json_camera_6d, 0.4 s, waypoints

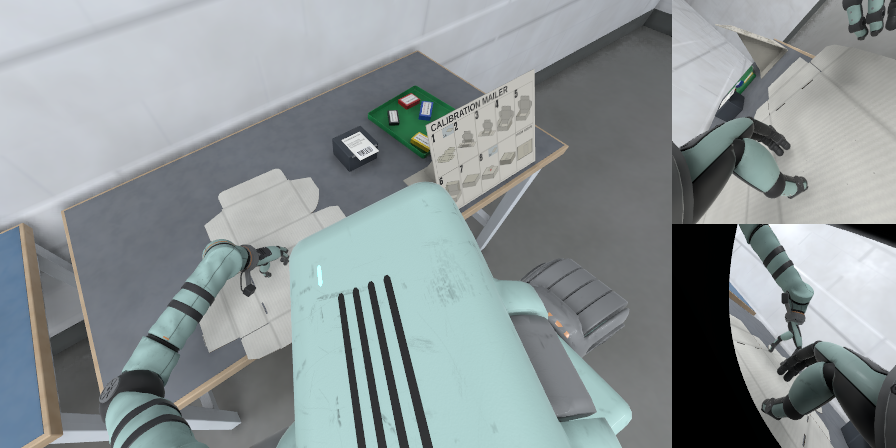R -3 208 792, -40 23 88, -74 -65 -17, 36, tips 13 15 105, 18 63 105, 4 64 105. L -164 120 878, 5 54 84, -71 61 -35, 41, tips 13 -13 104, 18 -65 106, 4 -66 105. Base. Camera 842, -5 -54 -84
{"right": {"position": [-0.003, 0.208, 0.792], "rotation": [-0.532, 0.727, -0.434, -0.744, -0.646, -0.171], "gripper": 0.036, "thumb": [0.013, 0.015, 0.105], "index": [0.018, 0.063, 0.105], "middle": [0.004, 0.064, 0.105]}, "left": {"position": [-0.164, 0.120, 0.878], "rotation": [0.701, 0.582, -0.411, -0.711, 0.610, -0.349], "gripper": 0.041, "thumb": [0.013, -0.013, 0.104], "index": [0.018, -0.065, 0.106], "middle": [0.004, -0.066, 0.105]}, "base": [0.000, 0.000, 0.000]}

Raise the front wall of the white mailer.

{"right": {"position": [-0.005, 0.219, 0.801], "rotation": [-0.532, 0.727, -0.434, -0.744, -0.646, -0.170], "gripper": 0.036, "thumb": [0.013, 0.015, 0.105], "index": [0.018, 0.063, 0.105], "middle": [0.004, 0.063, 0.106]}, "left": {"position": [-0.165, 0.130, 0.883], "rotation": [0.702, 0.582, -0.411, -0.711, 0.611, -0.349], "gripper": 0.040, "thumb": [0.013, -0.013, 0.105], "index": [0.018, -0.065, 0.106], "middle": [0.004, -0.066, 0.105]}, "base": [0.000, 0.000, 0.000]}
